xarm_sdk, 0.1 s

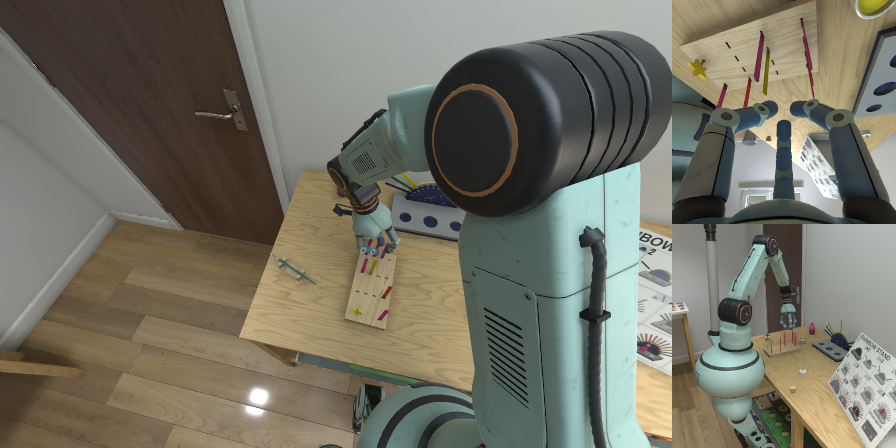R 375 179 154, -11 -37 -92, 68 -70 20, 16, tips 0 -16 146, 14 9 147, -14 8 147. Base. Head 12 57. Camera 37 225 756, 53 11 -84, 21 -98 0
arm.set_servo_cartesian([375.0, 178.7, 154.1, 167.9, 19.3, 40.2])
arm.set_gripper_position(99)
arm.move_thumb(0.0, -16.5, 146.4)
arm.move_index(13.7, 8.6, 146.6)
arm.move_middle(-13.9, 8.0, 146.5)
base.move(0.0, 0.0, 0.0)
head.move(12.1, 57.0)

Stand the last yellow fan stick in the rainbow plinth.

arm.set_servo_cartesian([372.5, 179.1, 152.1, 167.9, 19.3, 41.7])
arm.set_gripper_position(102)
arm.move_thumb(0.0, -16.8, 146.2)
arm.move_index(14.4, 9.1, 146.5)
arm.move_middle(-13.2, 7.8, 146.6)
base.move(0.0, 0.1, 0.0)
head.move(12.0, 56.9)
